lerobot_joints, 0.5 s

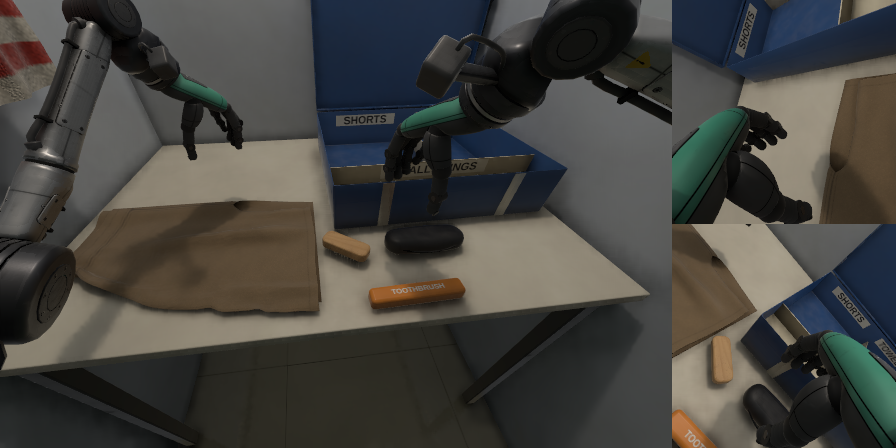R joints 106 51 -64 116 -104 82 -143, 546 -110 174, 0 1 -100, 90 43 1, 78, tips 15 1 125, 21 93 125, 4 94 125, -12 94 122, -27 93 108. L joints 90 22 -22 64 47 -97 -30, 715 241 161, 3 16 -99, -75 66 9, 78, tips 15 0 125, 21 -93 126, 4 -93 125, -12 -94 122, -28 -93 108. Torso joints 103. Base. Head 0 22. Camera 237 0 374, 75 0 -66, 0 -100 0
{"right_j1.pos": 106.3, "right_j2.pos": 51.4, "right_j3.pos": -64.2, "right_j4.pos": 115.8, "right_j5.pos": -104.2, "right_j6.pos": 82.3, "right_j7.pos": -142.5, "right_grip.pos": 81, "right_thumb_x.pos": 14.9, "right_thumb_y.pos": 0.5, "right_thumb_z.pos": 124.5, "right_index_x.pos": 21.2, "right_index_y.pos": 93.1, "right_index_z.pos": 125.4, "right_middle_x.pos": 4.1, "right_middle_y.pos": 93.5, "right_middle_z.pos": 125.3, "right_ring_x.pos": -12.1, "right_ring_y.pos": 94.0, "right_ring_z.pos": 121.5, "right_little_x.pos": -27.3, "right_little_y.pos": 93.5, "right_little_z.pos": 107.6, "left_j1.pos": 90.4, "left_j2.pos": 22.4, "left_j3.pos": -21.6, "left_j4.pos": 64.5, "left_j5.pos": 46.6, "left_j6.pos": -97.1, "left_j7.pos": -29.5, "left_grip.pos": 81, "left_thumb_x.pos": 15.4, "left_thumb_y.pos": -0.3, "left_thumb_z.pos": 124.6, "left_index_x.pos": 21.1, "left_index_y.pos": -92.9, "left_index_z.pos": 125.8, "left_middle_x.pos": 4.0, "left_middle_y.pos": -93.0, "left_middle_z.pos": 125.5, "left_ring_x.pos": -12.3, "left_ring_y.pos": -93.9, "left_ring_z.pos": 121.5, "left_little_x.pos": -27.5, "left_little_y.pos": -93.2, "left_little_z.pos": 107.8, "t1.pos": 103.2, "forward.pos": 0.0, "left.pos": 0.0, "turn_left.pos": 0.0, "pan.pos": 0.1, "tilt.pos": 22.1}

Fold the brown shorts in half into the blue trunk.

{"right_j1.pos": 106.3, "right_j2.pos": 51.4, "right_j3.pos": -64.2, "right_j4.pos": 115.8, "right_j5.pos": -104.2, "right_j6.pos": 82.3, "right_j7.pos": -142.5, "right_grip.pos": 81, "right_thumb_x.pos": 15.1, "right_thumb_y.pos": 0.8, "right_thumb_z.pos": 124.4, "right_index_x.pos": 21.2, "right_index_y.pos": 92.9, "right_index_z.pos": 125.2, "right_middle_x.pos": 4.1, "right_middle_y.pos": 93.7, "right_middle_z.pos": 125.3, "right_ring_x.pos": -12.1, "right_ring_y.pos": 94.2, "right_ring_z.pos": 121.5, "right_little_x.pos": -27.6, "right_little_y.pos": 95.3, "right_little_z.pos": 107.3, "left_j1.pos": 87.1, "left_j2.pos": 25.4, "left_j3.pos": -17.1, "left_j4.pos": 59.3, "left_j5.pos": 57.6, "left_j6.pos": -99.6, "left_j7.pos": -48.7, "left_grip.pos": 64, "left_thumb_x.pos": 15.4, "left_thumb_y.pos": -12.9, "left_thumb_z.pos": 124.6, "left_index_x.pos": 21.1, "left_index_y.pos": -86.0, "left_index_z.pos": 125.8, "left_middle_x.pos": 4.1, "left_middle_y.pos": -85.6, "left_middle_z.pos": 125.5, "left_ring_x.pos": -12.3, "left_ring_y.pos": -89.0, "left_ring_z.pos": 121.5, "left_little_x.pos": -27.6, "left_little_y.pos": -90.7, "left_little_z.pos": 108.5, "t1.pos": 103.1, "forward.pos": 0.0, "left.pos": -0.1, "turn_left.pos": 0.0, "pan.pos": 0.1, "tilt.pos": 22.2}
